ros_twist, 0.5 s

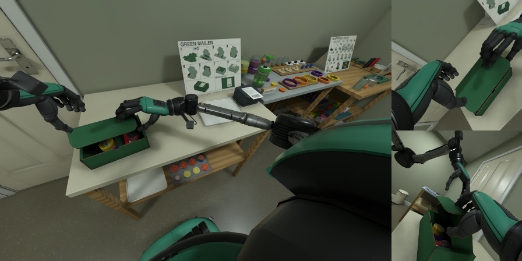R 503 -26 145, 17 78 -60, 13 59 80, 64, tips 16 10 125, 21 87 126, 5 91 125, -13 85 121, -27 86 109. L 522 107 210, 8 -6 -99, -91 40 -10, 60, tips 15 -10 124, 21 -85 125, 4 -85 125, -12 -85 122, -28 -87 109. Base. Head -30 42. Camera 129 -42 484, 55 -37 -75, -50 -87 7

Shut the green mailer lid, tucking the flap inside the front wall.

right_twist: {linear: {x: -0.001, y: 0.000, z: 0.000}, angular: {x: 0.00, y: 0.00, z: 0.00}}
right_gripper: {position: 0.060}
right_thumb: {thumb_x: 0.002, thumb_y: 0.009, thumb_z: 0.000}
right_index: {index_x: 0.000, index_y: -0.002, index_z: 0.000}
right_middle: {middle_x: 0.000, middle_y: 0.000, middle_z: 0.000}
right_ring: {ring_x: 0.000, ring_y: 0.000, ring_z: 0.000}
right_little: {little_x: 0.000, little_y: 0.000, little_z: 0.000}
left_twist: {linear: {x: 0.008, y: -0.084, z: -0.032}, angular: {x: 0.17, y: 0.60, z: 0.64}}
left_gripper: {position: 0.061}
left_thumb: {thumb_x: 0.000, thumb_y: 0.000, thumb_z: 0.000}
left_index: {index_x: 0.000, index_y: 0.000, index_z: 0.000}
left_middle: {middle_x: 0.000, middle_y: 0.000, middle_z: 0.000}
left_ring: {ring_x: 0.000, ring_y: 0.000, ring_z: 0.000}
left_little: {little_x: 0.000, little_y: 0.000, little_z: 0.000}
cmd_vel: {linear: {x: 0.000, y: 0.000}, angular: {z: 0.000}}
head: {pan: 0.00, tilt: 0.00}
